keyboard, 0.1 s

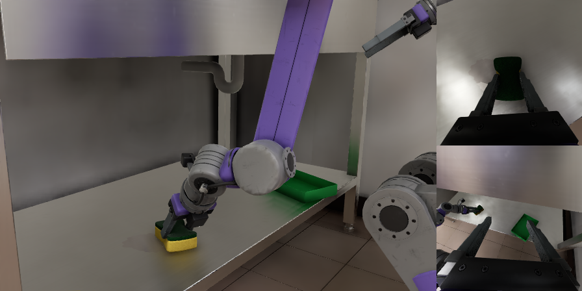R 366 7 1038, -78 59 21, 37 18 91, 80. L -86 385 827, -32 74 59, 88 1 47, 44. Camera 612, 0 23 97, 100 -1 0

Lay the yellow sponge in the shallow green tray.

L> d7 r3 w9 x2
